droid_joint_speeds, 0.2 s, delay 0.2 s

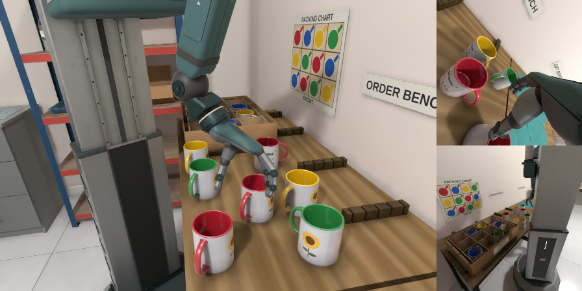R joints -17 81 123 -64 -26, 399 106 139, 18 -22 -96, 79 61 1, 91, tips 15 -7 124, 22 100 125, 4 100 125. Torso joints 963. Base. Camera 743 -205 442, -74 54 -41, 60 80 -5

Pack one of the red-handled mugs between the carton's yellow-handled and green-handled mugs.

[0.41, 0.06, 0.02, -0.10, -0.07, 0.05, 0.000, 0.000, 0.000, 0.000, 0.000, 0.000, 0.000, 0.000, 0.000, 0.000, 0.000, 0.000, 0.00]
